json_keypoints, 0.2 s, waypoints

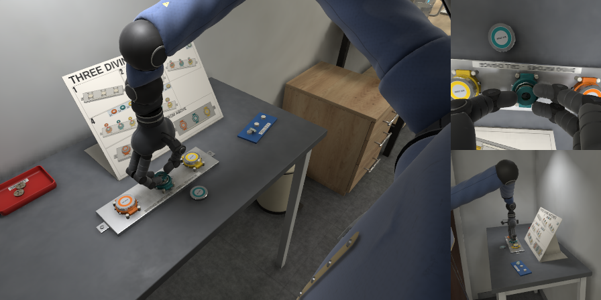R 627 -33 924, 0 0 -100, 0 100 0, 21, tips 0 -24 159, 15 20 161, -15 20 160. Base. Camera 109 281 1511, 51 -56 -65, -74 -68 0
{"arm": {"points": [627.1, -33.4, 1043.9, 627.2, -53.9, 923.8, 627.4, -12.4, 923.9], "thumb": [0.0, -23.9, 158.5], "index": [15.2, 19.9, 160.5], "middle": [-15.2, 20.3, 160.1]}, "base": [0.0, 0.0, 0.000]}

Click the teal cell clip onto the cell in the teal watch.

{"arm": {"points": [628.1, -33.0, 1040.2, 628.2, -46.0, 920.2, 628.3, -19.6, 920.2], "thumb": [0.0, -17.2, 155.5], "index": [15.2, 13.9, 158.0], "middle": [-15.2, 15.2, 157.9]}, "base": [0.1, 0.1, 0.000]}
